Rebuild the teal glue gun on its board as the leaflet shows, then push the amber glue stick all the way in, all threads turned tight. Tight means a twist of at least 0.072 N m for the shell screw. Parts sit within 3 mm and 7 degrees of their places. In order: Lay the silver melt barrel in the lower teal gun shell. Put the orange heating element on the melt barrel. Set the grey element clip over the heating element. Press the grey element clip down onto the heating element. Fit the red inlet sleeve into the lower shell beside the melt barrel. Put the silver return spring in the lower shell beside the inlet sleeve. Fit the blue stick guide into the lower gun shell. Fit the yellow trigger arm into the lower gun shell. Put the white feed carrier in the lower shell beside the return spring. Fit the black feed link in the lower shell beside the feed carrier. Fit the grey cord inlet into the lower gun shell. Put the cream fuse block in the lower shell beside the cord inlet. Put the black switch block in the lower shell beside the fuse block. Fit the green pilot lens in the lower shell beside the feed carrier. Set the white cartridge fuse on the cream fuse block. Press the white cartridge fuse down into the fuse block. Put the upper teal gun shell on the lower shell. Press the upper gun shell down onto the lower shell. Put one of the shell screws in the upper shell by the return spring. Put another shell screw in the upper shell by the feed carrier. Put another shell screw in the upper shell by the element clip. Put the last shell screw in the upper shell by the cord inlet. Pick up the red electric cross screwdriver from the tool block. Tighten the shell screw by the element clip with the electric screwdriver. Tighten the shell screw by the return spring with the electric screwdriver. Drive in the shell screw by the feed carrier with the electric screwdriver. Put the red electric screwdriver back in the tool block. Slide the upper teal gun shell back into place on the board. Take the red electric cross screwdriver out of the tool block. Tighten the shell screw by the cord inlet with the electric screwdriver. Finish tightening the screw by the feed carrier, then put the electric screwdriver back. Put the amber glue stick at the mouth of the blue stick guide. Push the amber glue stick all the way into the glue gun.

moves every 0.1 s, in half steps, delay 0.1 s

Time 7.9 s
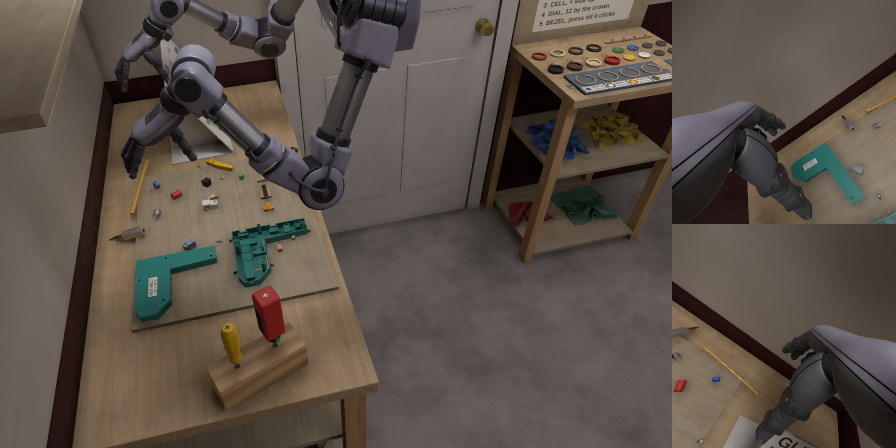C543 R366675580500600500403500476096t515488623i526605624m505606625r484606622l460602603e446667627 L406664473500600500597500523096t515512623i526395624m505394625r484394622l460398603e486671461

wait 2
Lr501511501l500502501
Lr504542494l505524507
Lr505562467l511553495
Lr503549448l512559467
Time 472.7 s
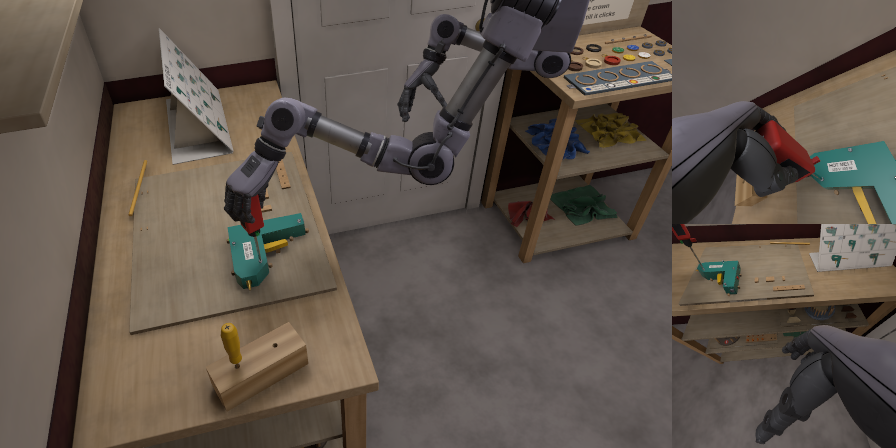C543 R556702576526582449409538516096t515488623i526605624m505606625r484606622l460602603e644675598 L447694468499600500580500560035t514476624i523427625m505426625r488434622l468434609e545671479

hold
hold
hold
hold
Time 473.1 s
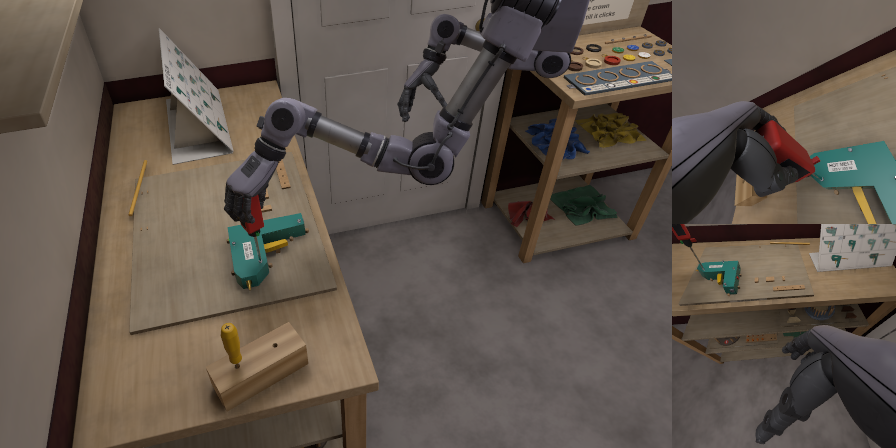C543 R556702576526582449409538516096t515488623i526605624m505606625r484606622l460602603e644675598 L447694468500600500580500560035t514476624i523427625m505426625r488434622l468434609e545671479

L503510500
hold
Lt511446468m500524490
hold
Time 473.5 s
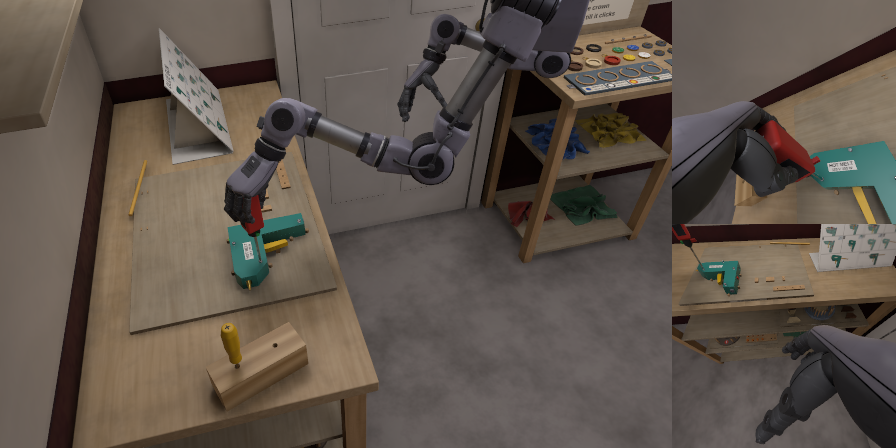C543 R556702576526582449409538516096t515488623i526605624m505606625r484606622l460602603e644675598 L447694468499600500580500560035t514476624i523427625m505426625r488434622l468434609e545671479

hold
hold
L503510500
hold
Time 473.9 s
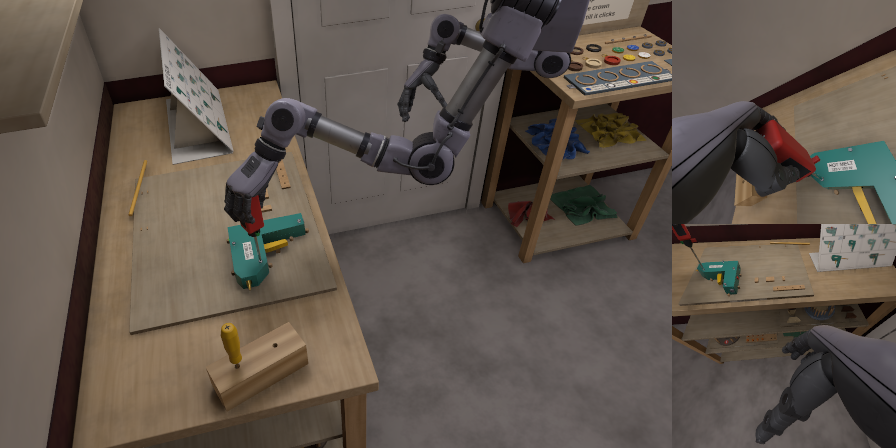C543 R556702576526582449409538516096t515488623i526605624m505606625r484606622l460602603e644675598 L447694468500600500580500560035t516476624i523427625m505426625r488434622l468434609e545671479

hold
hold
hold
hold
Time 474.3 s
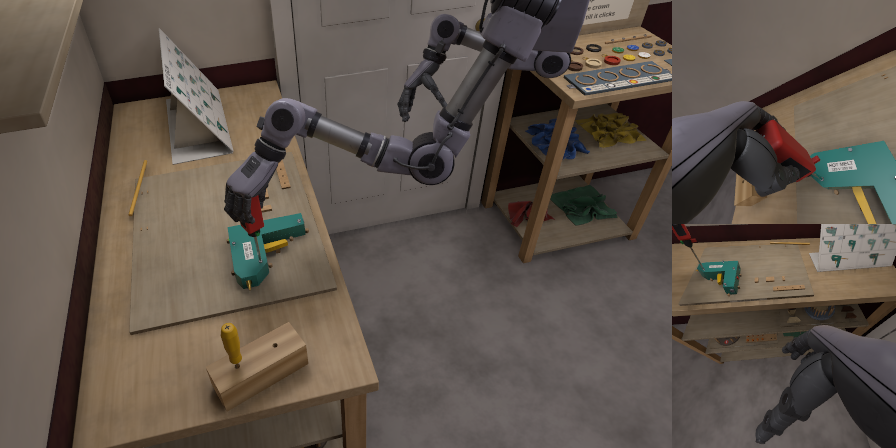C543 R556702576526582449409538516096t515488623i526605624m505606625r484606622l460602603e644675598 L447694468500600501580500560035t516476624i523427625m505426625r488434622l468434609e545671479

hold
L502510501
hold
L504510501
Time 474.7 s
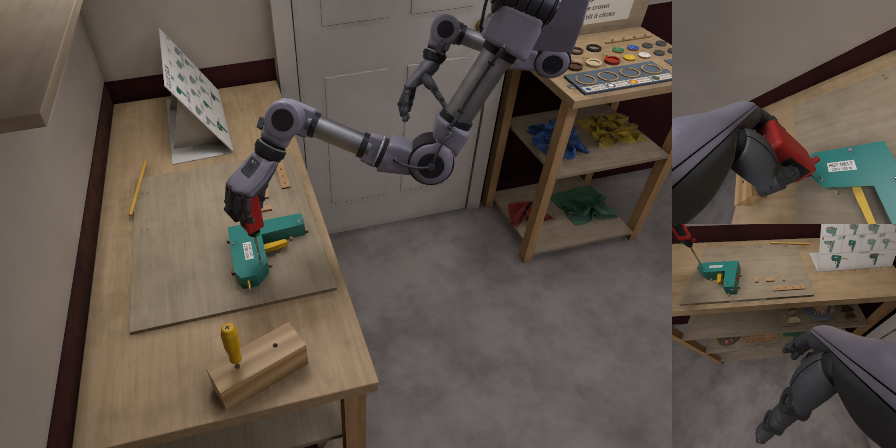C543 R556702576526582449409538516096t515488623i526605624m505606625r484606622l460602603e644675598 L447694468500600500580500560035t516476624i523427625m505426625r488434622l468434609e545671479

hold
L503510500
hold
hold
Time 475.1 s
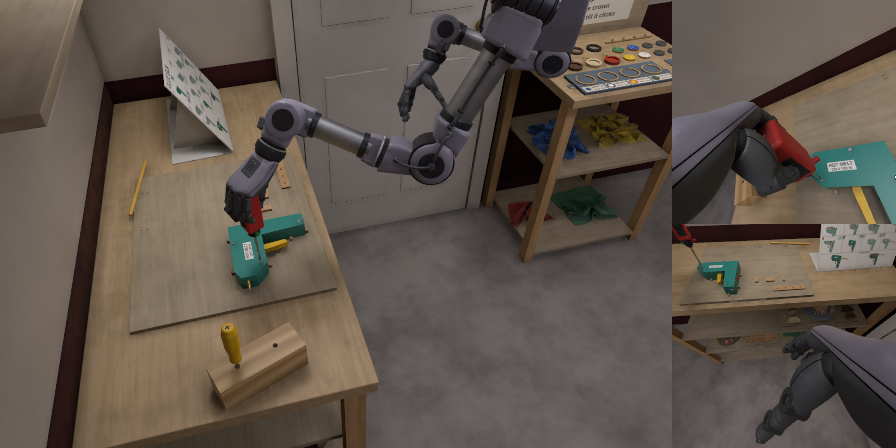C543 R556702576526582449409538516096t515488623i526605624m505606625r484606622l460602603e644675598 L447694468499600500580500560035t516476624i523427625m505426625r488434622l468434609e545672479

hold
hold
hold
hold
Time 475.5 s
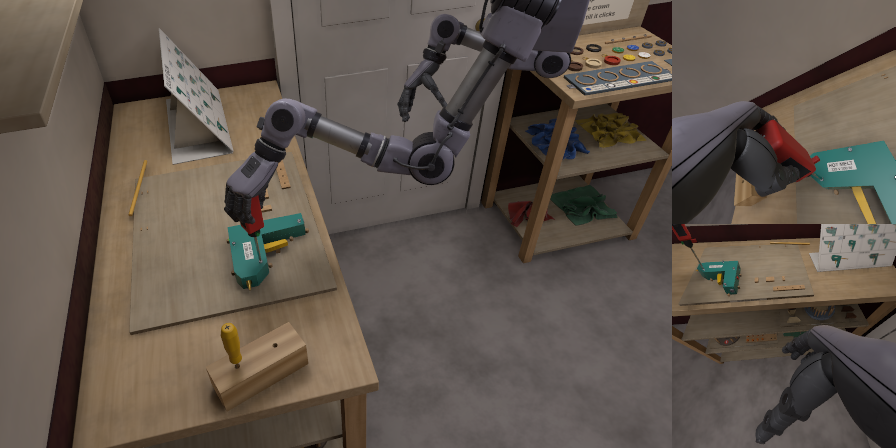C543 R556702576526582449409538516096t515488623i526605624m505606625r484606622l460602603e644675598 L447694468500600500580500560035t516476624i523427625m505426625r488434622l468434609e545672479

L503510500
hold
hold
hold
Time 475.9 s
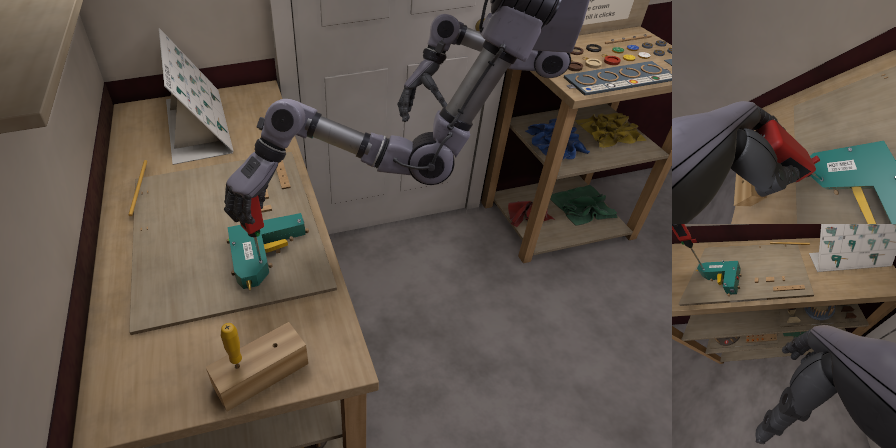C543 R556702576526582449409538516096t515488623i526605624m505606625r484606622l460602603e644675598 L447694468500600500580500560035t516476624i523427625m505426625r488434622l468434609e545672479

Lt508446469
hold
L503510500
hold
